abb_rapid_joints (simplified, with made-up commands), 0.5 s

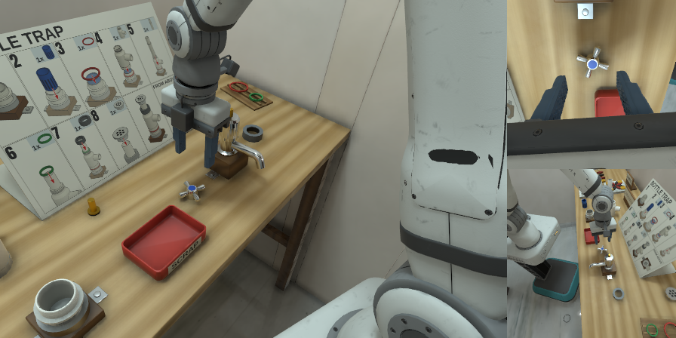R joints -6 21 119 0 39 70, 505 50 927, 1 0 -100, -89 -45 -1, 56. Torso joints 482. Camera 51 268 1332, 59 -47 -65, -53 -84 12
MoveAbsJ [-6.5,21.3,118.9,0.0,39.5,69.8], v10, fine, tool0;
g_MoveTo 56.4;
Set_torso [481.7];

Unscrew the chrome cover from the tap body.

MoveAbsJ [4.8,19.9,107.2,0.4,52.5,123.1], v300, fine, tool0;
